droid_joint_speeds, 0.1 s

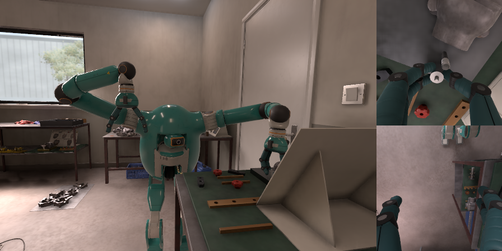R joints 129 81 -63 121 124 -105 -15, 369 -199 1083, 0 0 -100, 0 100 0, 126, tips 0 -75 146, 12 74 147, -12 74 147. L joints 107 92 -79 98 -75 87 50, 499 381 923, -2 -4 -100, 94 34 -3, 12, tips 0 14 145, 12 -14 146, -12 -17 146. Torso joints 396. Base. Camera 1124 -63 1178, -98 15 -10, 15 99 2

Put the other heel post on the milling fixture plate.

[0.00, 0.00, 0.00, 0.00, 0.00, 0.00, 0.00, 0.00, 0.000, 0.000, 0.000, 0.000, 0.000, 0.000, 0.000, 0.000, 0.000, 0.00, 0.00, 0.00, 0.00, 0.00, 0.00, 0.00, 0.91, 0.000, 0.026, 0.006, 0.000, -0.025, 0.005, 0.000, -0.035, 0.004, 0.000, 0.000, 0.000, 0.00]
